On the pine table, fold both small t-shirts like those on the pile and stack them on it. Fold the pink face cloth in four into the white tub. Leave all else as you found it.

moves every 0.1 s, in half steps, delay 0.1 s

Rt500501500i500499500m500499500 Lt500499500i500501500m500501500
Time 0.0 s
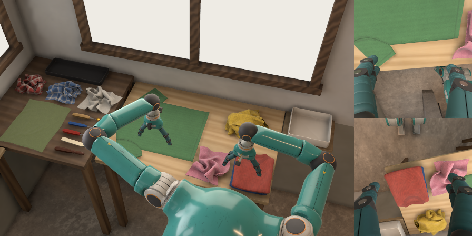C548 R564857506500600500410501543126t500425646i512574647m488574647e632814480 L470869557500600500591500458126t500575645i512426647m488426647e420802502

R504502498500508500500t500502501i500498501m500498501e506492498 L506502494500506500500t500497501i500502501m500502501
R510506494500522500500t500509503i500493502m500493502e514480492 L516504486500514500500t500491503i500507502m500507502
R516510492500530500500t500504500i500496500m500496500e520482488 L524506480500518500500t500495500i500505500m500505500
R518512492500532500500e520492488 L530506476500520500500
R522516488500532500500t500500498i500499499m500499499 L534510470500522500500t500500498i500502499m500502499
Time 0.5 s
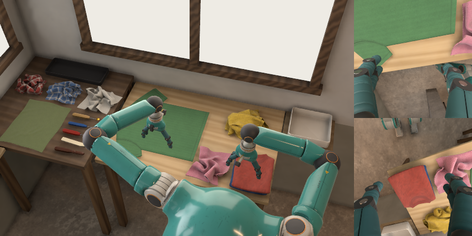C548 R567859505501600500420501560120t500431647i512568648m488568648e636811478 L475870553500600500585500447119t500568647i512432647m488432647e420803503

R524514486500532500500t500503499i500497499m500497499 L538508466500522500500t500498499i500503499m500503499
R526516486500532500500 L542510462500520500500i500504500m500504500
R528520486500532500500t500504500i500496500m500496500 L546512460500520500500t500496500i500505500m500505500
R530520484500532500500t500509500i500496500m500496500 L548512460500520500500t500491500i500504500m500504500
R532520484500532500500t500504500i500495500m500495500 L550512456498520500500t500496500i500505500m500505500
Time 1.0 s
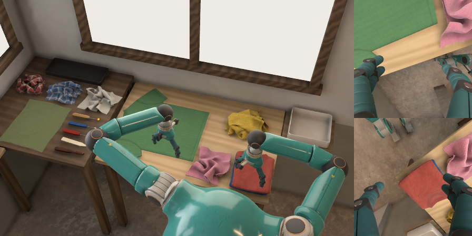C548 R573863501501600500439500579112t500435646i512564647m488564647e641814475 L485872544500600500574500433111t500565646i512437647m488437647e421808505

R534522482500532500500t500508500i500490500m500490500 L552512454498520500500t500491500i500504500m500504500
R534522482500532500500t500500501i500497500m500497500 L554512454500522500500i500505500m500505500
R534522482500532500500t500508501i500493501m500493501 L556514454500522500500t500492500i500509500m500509500
R534524482500532500500t500502500i500495500m500495500 L556514452500520500500t500494500i500505500m500505500
R534524482500532500500t500508499i500490500m500490500 L556514452500520500500t500494500i500504500m500504500
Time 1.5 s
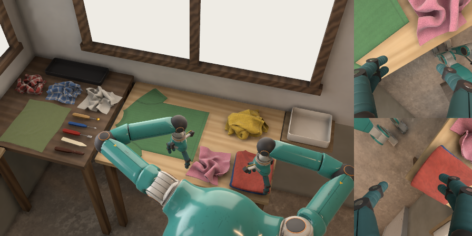C548 R582869496501600500465500594095t500444647i512556647m488556647e649817468 L500876531500600500559500419091t500554646i512446647m488446647e426821513

R534522482500532500500t500507499i500497499m500497499 L556514452500520500500t500494500i500505500m500505500
R534522482500532502500t500508499i500496499m500496499 L556514454500520500500t500494500i500510500m500510500
R534522484500530500500t500507500i500495500m500495500 L554512456500520500500t500503500i500502500m500502500e556526536
R534520484500530500500t500506500i500495500m500495500 L552512456498522500500t500496500i500506500m500506500e556516534
R530520484500532500500t500507500i500494500m500494500 L550512458498522500500t500498500i500505500m500505500e558518532
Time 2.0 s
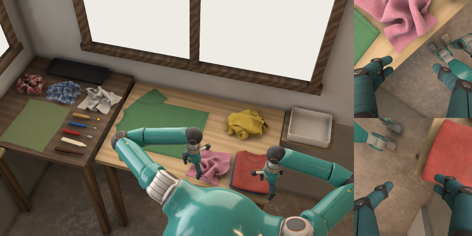C548 R593875491500600500497500600075t500455646i512546647m488546647e659821457 L516879517500600500541501409079t500549646i512453647m488453647e443833525

R528520484500532500500t500507500i500495500m500495500 L546512460498520500500t500491500i500510500m500510500e556512530
R528518486500532500500t500506500i500494500m500494500 L542510464500520500500t500491500i500505500m500505500e554502528
R524514488500532500500i500495500m500495500 L540508466500520500500t500491500i500505500m500505500e552504524
R522514488500532500500t500505500i500494500m500494500 L536508468500520500500t500495500i500505500m500505500e550506520
R520512490500532500500t500505500i500490500m500490500 L532508474500520500500t500495500i500505500m500505500e544504518
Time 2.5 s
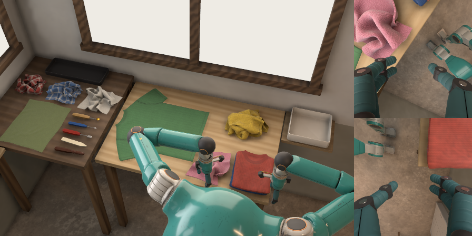C548 R599880488500600500524500597061t500462646i512540647m488540647e663822450 L527882508499600500524500403059t500538646i512461647m488461647e455835531

R516512492500532500500t500505500i500495500m500495500 L526506478500522498500t500495500i500505500m500505500
R510508494500524500500t500505500i500495500m500495500 L518504486498516498500t500495500i500505500m500505500
Rt500504499 Lt500498499i500502499m500502499
R500500500t500509498i500493499m500493499 Lt500493498i500506499m500506499
Rt500503500i500498500m500498500 L500500500500500500500t500499500i500501500m500501500
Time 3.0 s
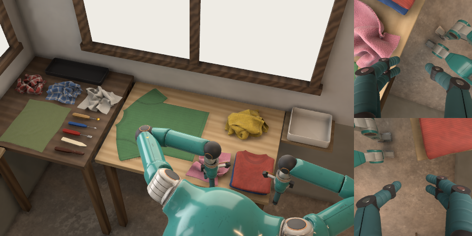C548 R602882486500600500543500590046t500469645i512532647m488532647e665823446 L532883504500600500512500401047t500532646i512468646m488468646e463837533

Rt500499500i500499500m500499500 Lt500496500i500503500m500503500
Rt500496501 Lt500502501i500500501m500500501
Li500501500m500501500
hold
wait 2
B501502500
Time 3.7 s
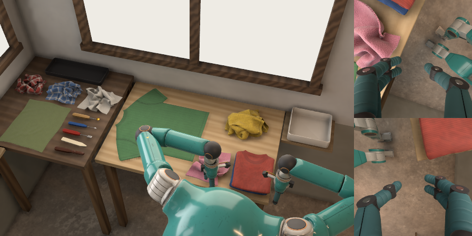C548 R602882486500600500543500590043t500469646i512530646m488530646e665823446 L532883504500600500512500401043t500531646i512470646m488470646e464837533

B502505501
B502508502
B503512503
B504515503
B506518503
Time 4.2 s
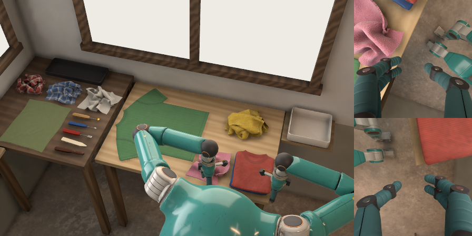C548 R597882490500600500542500591043t500469646i512530646m488530646e661823451 L527883507500600500512500401043t500531646i512470646m488470646e459837536

B507521504
B507524505
B508527506
B509529506
B509531506
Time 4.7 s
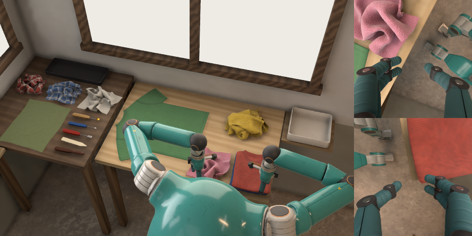C548 R586882501500600500540500592043t500469646i512530646m488530646e650823463 L515883517500600500514500401043t500531646i512470646m488470646e446837544

B510533507
B510535507
B511536508
B511537508
B512538508
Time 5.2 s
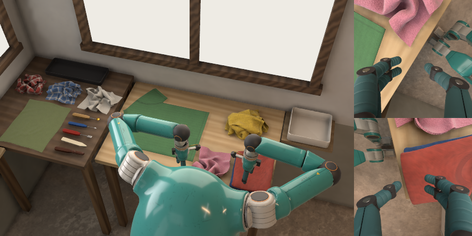C548 R570882514500600500538500592043t500469646i512530646m488530646e637823475 L499883528500600500517500401043t500531646i512470646m488470646e432837553

B512539508
B512540508
B511540508
B511539508
B512539508
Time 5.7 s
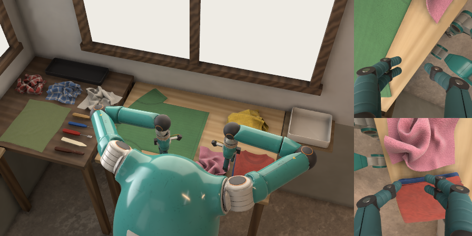C548 R551882529500600500535500594043t500469646i512530646m488530646e619823493 L480883542500600500520500402043t500531646i512470646m488470646e411837564

B512538508
B511537508
B511536507
B510535507
B510533507
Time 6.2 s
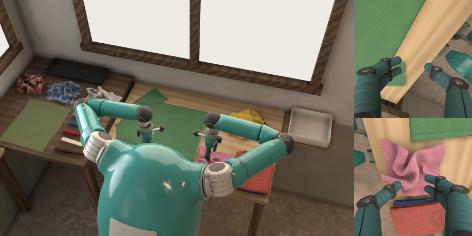C548 R532882544500600500533500595043t500469646i512530646m488530646e601823510 L460883554500600500522500403043t500531646i512470646m488470646e391837575

B509530507
B508528506
B508525505
B507523504
B506520504
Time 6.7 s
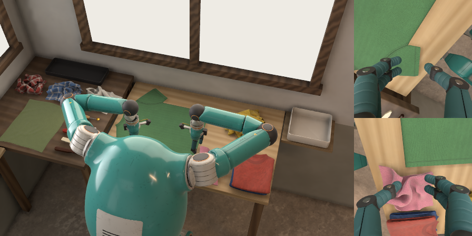C548 R517882555500600500530500595043t500469646i512530646m488530646e586823523 L445883563500600500525500403043t500531646i512470646m488470646e375837582

B505517504
B504514503
B503511502
B502507501
B502504501
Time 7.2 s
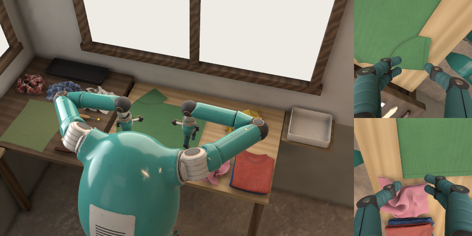C548 R509882560500600500529500596043t500469646i512530646m488530646e578823529 L437883568500600500526500403043t500531646i512470646m488470646e366837586

hold
hold
hold
hold
hold
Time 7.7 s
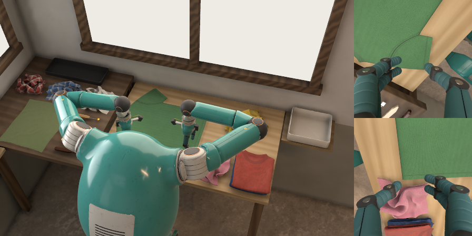C548 R509882560500600500529500596043t500469646i512530646m488530646e577823530 L437883568500600500526500403043t500531646i512470646m488470646e365837587

hold
R502514500 L500514498
R502530500 L500528494
R502544500 L500540492
R502550500 L502546492
R504554500 L500552490
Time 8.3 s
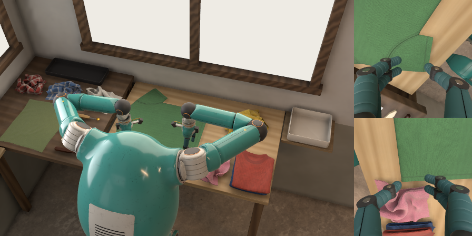C548 R509887560500600500529500596043t500469646i512530646m488530646e577827529 L437888567500600500526500403043t500531646i512470646m488470646e365840586

R504554500 L500550490
R504546500500502500500 L500542490
R502536500 L500534494500502500500
R502520500 L500520498
hold
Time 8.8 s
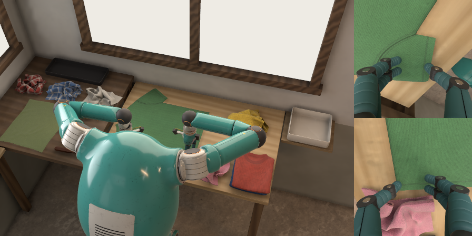C548 R510901560500600500530500595043t500469646i512530646m488530646e577834527 L437901565500600500525500403043t500531646i512470646m488470646e364848582

hold
hold
R500504500 L500504500
R500510500 L500508500
R500514500 L500512500
R500514500 L500514500
